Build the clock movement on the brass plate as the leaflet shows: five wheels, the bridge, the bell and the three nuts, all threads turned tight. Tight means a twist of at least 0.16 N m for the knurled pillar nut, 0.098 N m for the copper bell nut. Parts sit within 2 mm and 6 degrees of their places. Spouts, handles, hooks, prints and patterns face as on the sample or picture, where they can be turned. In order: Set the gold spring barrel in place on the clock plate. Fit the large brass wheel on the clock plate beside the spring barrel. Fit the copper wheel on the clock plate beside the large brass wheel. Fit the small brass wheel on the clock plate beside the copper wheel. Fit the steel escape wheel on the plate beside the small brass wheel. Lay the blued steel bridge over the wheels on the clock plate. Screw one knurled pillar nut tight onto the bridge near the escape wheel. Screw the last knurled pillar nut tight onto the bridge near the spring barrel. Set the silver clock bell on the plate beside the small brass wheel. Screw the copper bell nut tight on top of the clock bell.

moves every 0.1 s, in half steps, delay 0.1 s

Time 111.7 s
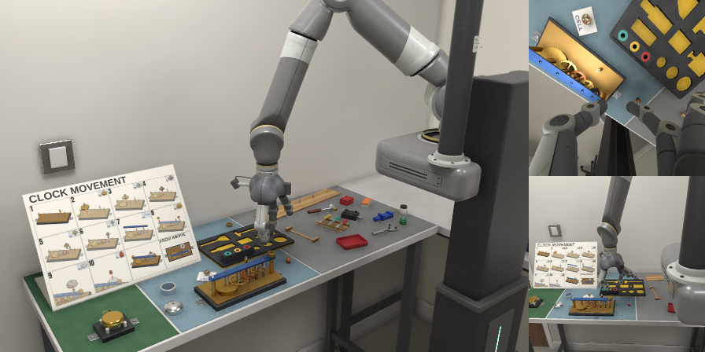C520 R503652563502600500527500596031t500472676i530621660m500526678r470624657e545494565

R490504542500464497500i500503497
R489504541500464500500
R489504543500464500500
R489502543500464497500
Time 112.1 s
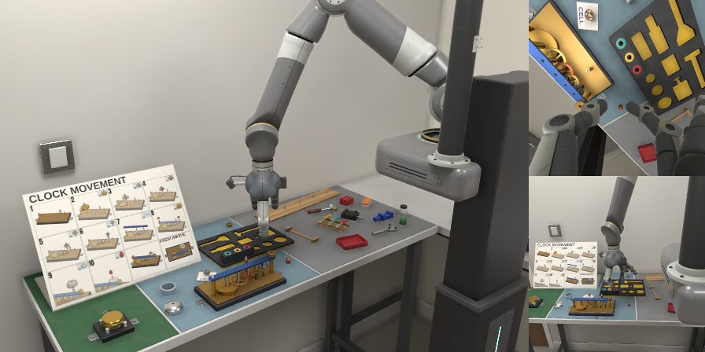C520 R500653573503600501498499600031t500472676i530625657m500526678r470625657e544496574

R489502543500464497500
R490504542499464499500
R490504542500464500500
R489502543500464500500
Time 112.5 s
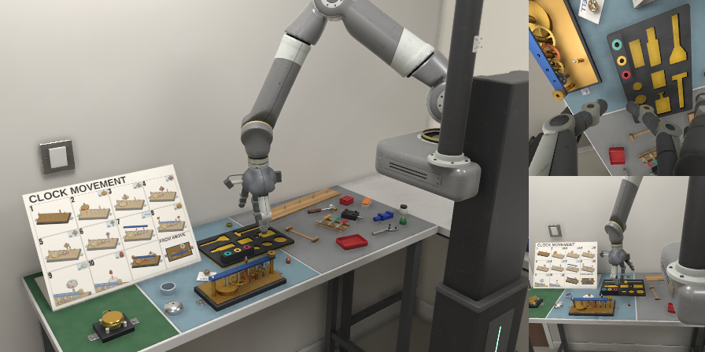C520 R498653581504600501474500596031t500472676i530625657m500526678r470625657e545499583

R490502542501464499500
R490504542501464499500e503514535
R489504541501464499500e504514534
R489504543501464499500e505514531
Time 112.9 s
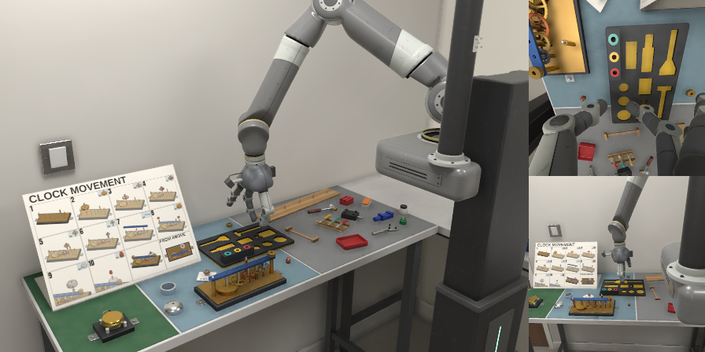C520 R495654591504600503445500583031t500472676i530625657m500526678r470625657e545501590

R490504542501464499500
R490502542503464500500
R490502542503464500500
R489502543501464499500
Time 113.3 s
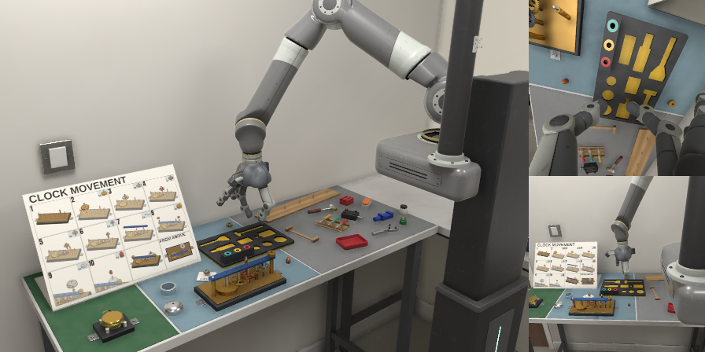C520 R493655601504600506424499565031t500472676i530625657m500526678r470625657e546504596

R490504542501464499500
R489504543501464499500
R490502542501464499500
R492502541503464500500
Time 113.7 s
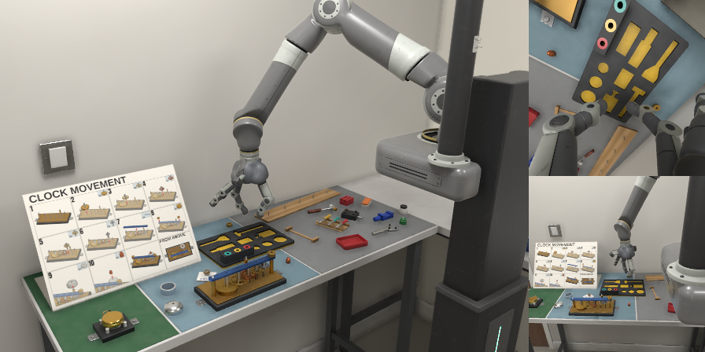C520 R490656610503600507409500541031t500472676i530625657m500526678r470625657e548507602

R490504536501464501500
R486504532500464500500
R482506536501464499500
R476510539503466500500
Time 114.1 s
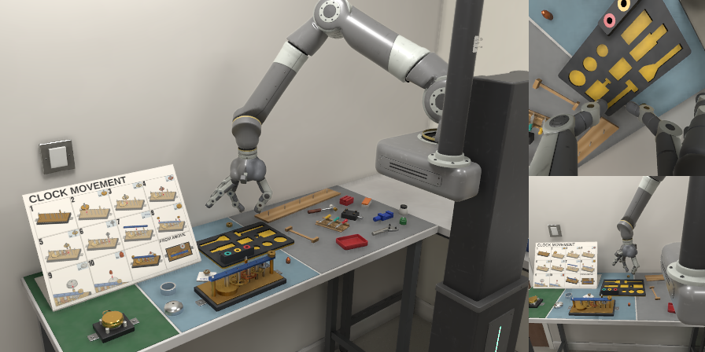C520 R488656617501600509401500517031t500472676i530625657m500526678r470625657e549510608

R470512539503466500500
R468514536501466501500
R466514534501464501500
R468514533503464500500
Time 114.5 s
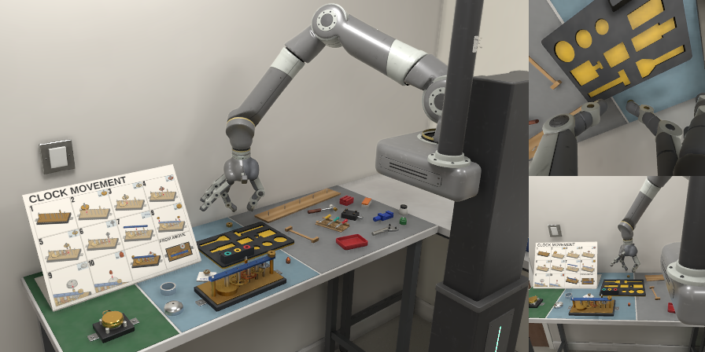C520 R481659626499600510401500487031t500472676i530625657m500526678r470625657e549517613

R466514531503464500500
R466516531501464501500
R469516531503464503500
R474516527503468503500
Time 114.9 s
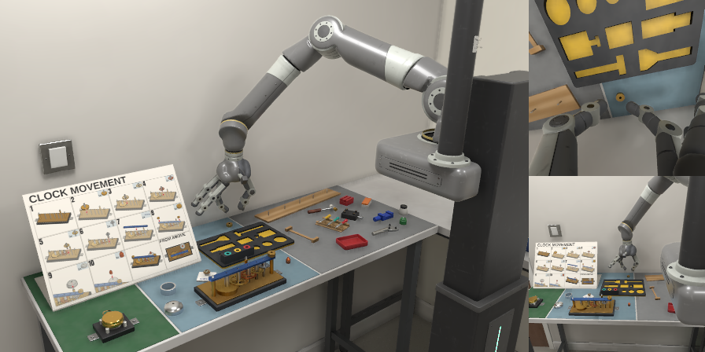C520 R473663634496599511408501460031t500472676i530625657m500526678r470625657e548525617

R482520516501480501500
R491524508
R499516501
R500504500
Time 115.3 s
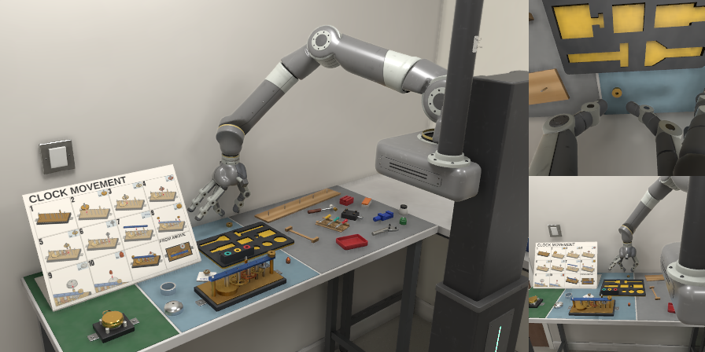C520 R470667637494599511414500449031t500472676i530625657m500526678r470625657e547531619

hold
hold
R500512500
R500524500
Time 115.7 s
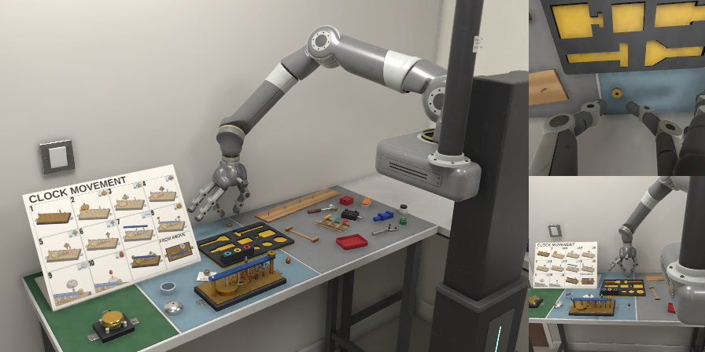C520 R470667637494599511414500449031t500472676i530625657m500526678r470625657e547532619

R500532497
R499532499e496530507
R499528499e497526506
R500520500
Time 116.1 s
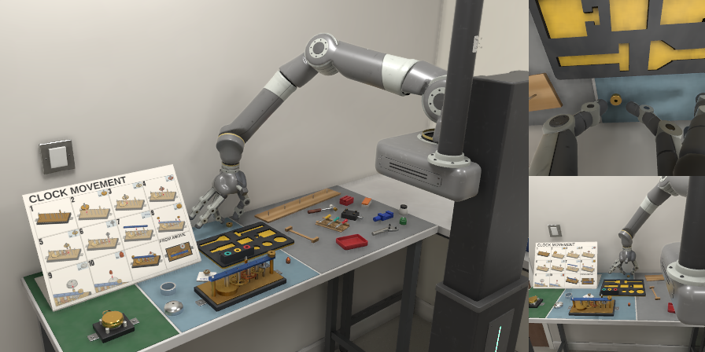C520 R470674636494599511414500449031t500472676i530625657m500526678r470625657e545537619

R501518499
R500514500
R500510500
R500506500
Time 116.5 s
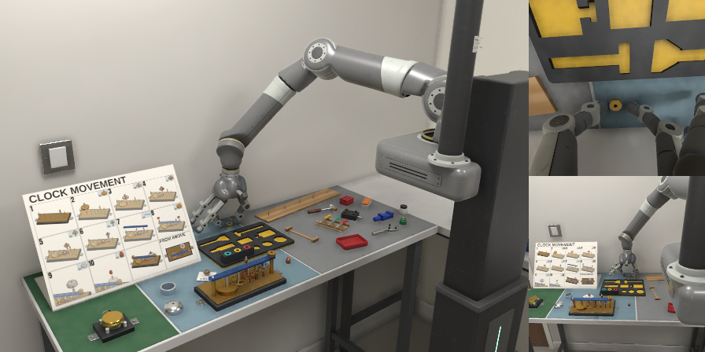C520 R470678636494599511414500449031t500472676i530625657m500526678r470625657e544540619

hold
hold
Rt500504500m500496500
Rt500505500m500495500
Rm500495500
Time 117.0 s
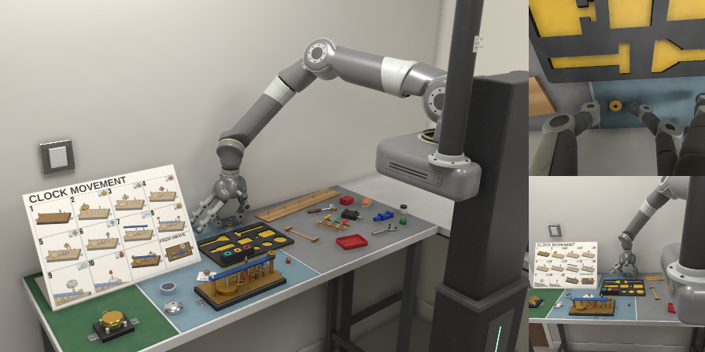C520 R470678636494599511414500449029t500473676i530625657m500525678r470625657e544540619

Rt500505500m500495500
Rt500505500m500495500
Rt500505500m500495500
Rt500501500m500498500
Rt500503499i500497503m500494498r500497503
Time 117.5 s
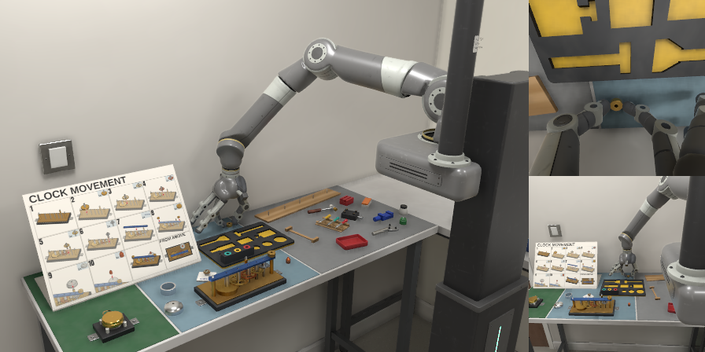C520 R470678637494599511414501449019t500477676i530625657m500520679r470625657e544540619

Rt500504498i500493506m500493497r500494505
Rt500506498m500491497r500493506
Ri500492506r500492506
Ri500492506m500493498r500492506
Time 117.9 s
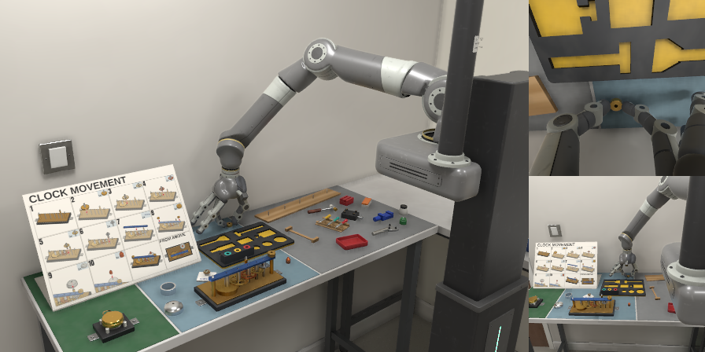C520 R470678637494599511414501449018t500477676i530620661m500518678r470620661e544540619

Ri500492506r500492506
R501502499i500492505r500492505
R501488499i500492505r500492505
R500470497i500493504r500492505
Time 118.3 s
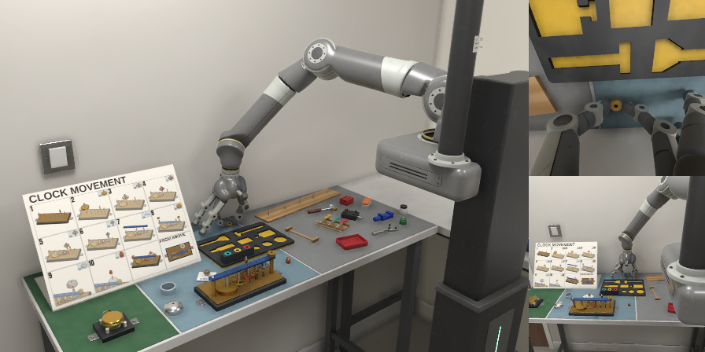C520 R470678637494599511414501449018t500477676i530611668m500518678r470611667e544540619

R503446486i500493504r500493504
R514436468i500494503r500494504
R523448440
R531466416
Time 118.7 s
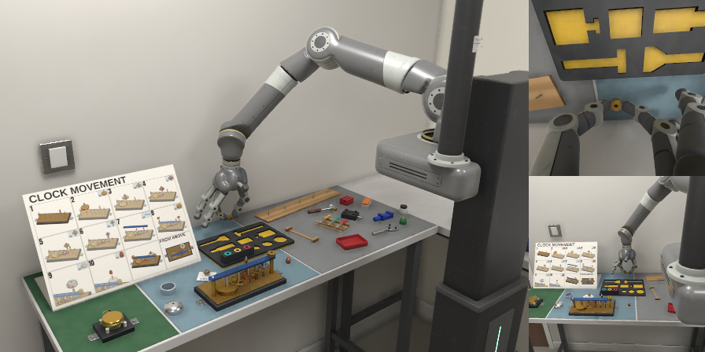C520 R471668633493599511414500449018t500477676i530602673m500518678r470602672e546530618

R536476404
R536476401
R537478402499500499500
R536478404e499456458
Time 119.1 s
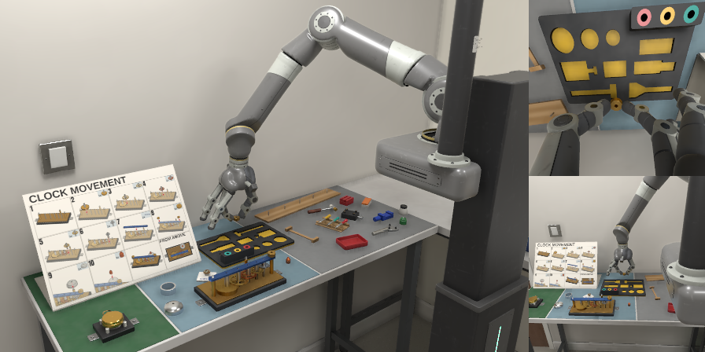C520 R478662613493599511414500449018t500477676i530600673m500518678r470600674e546516609

R535478402e499458455
R532478402e496462449
R522480400
R509482398
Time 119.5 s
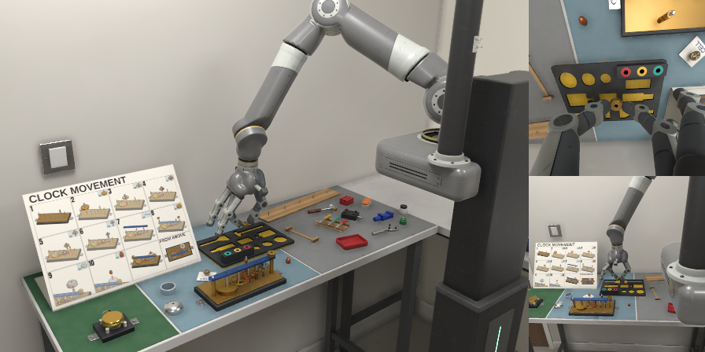C520 R486657592493599511414500449018t500477676i530600673m500518678r470600674e545507598

R492486398
R478492397
R465496401
R459496404
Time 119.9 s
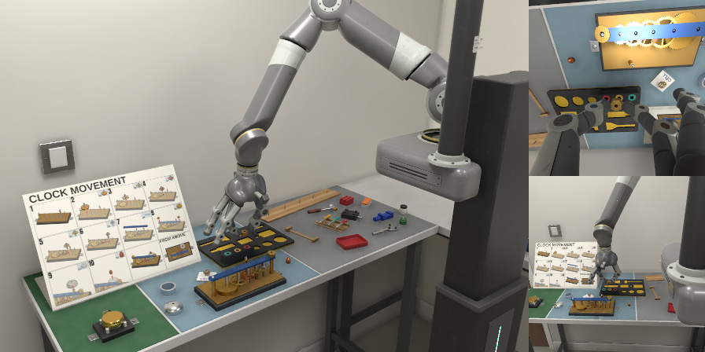C520 R485654569494599511414500449018t500477676i530600673m500518678r470600674e541504585

R458496405
R457494404
R457496404
R458496405
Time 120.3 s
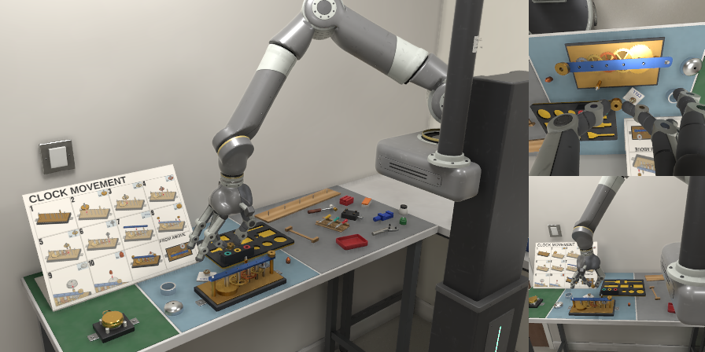C520 R476653548494599511414500449018t500477676i530600673m500518678r470600674e535509573

R462498412e479530454
R466500425e481530463
R480510455
R492520483
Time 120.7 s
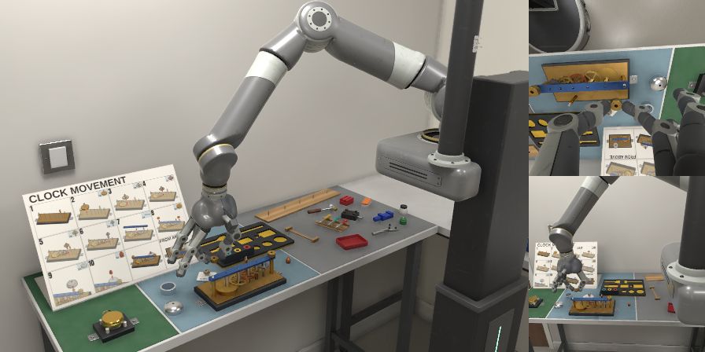C520 R468652531494599511414501449018t500477676i530600673m500518678r470600674e530516563

R499516499
hold
hold
hold
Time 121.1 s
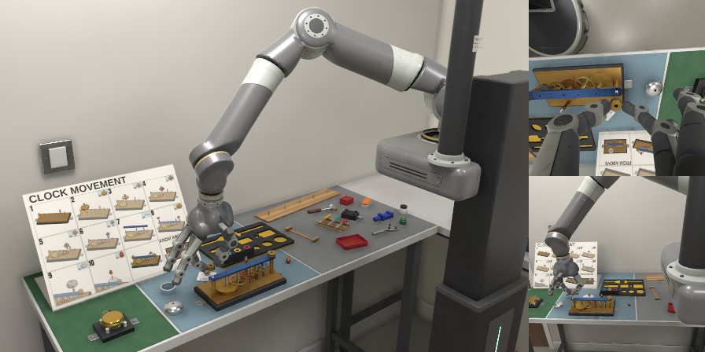C520 R466655526494599511414500449018t500477676i530600673m500518678r470600674e529519561

R503504494
R506506489501500501500
R508508488
R509506489
